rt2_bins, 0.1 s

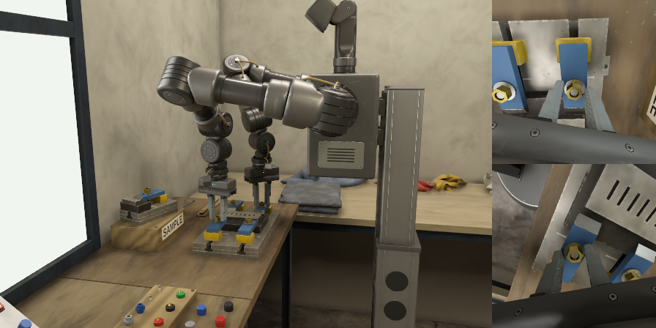R 317 -99 97, 0 0 -100, 78 63 0, 30. L 417 82 96, 0 0 -100, 97 -26 0, 30. Base. Camera -6 1362 542, 24 -95 -21, -97 -25 -1

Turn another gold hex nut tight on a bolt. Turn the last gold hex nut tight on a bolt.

0 128 128 128 128 128 172 186 128 128 128 127 128 171 186 128 128 128
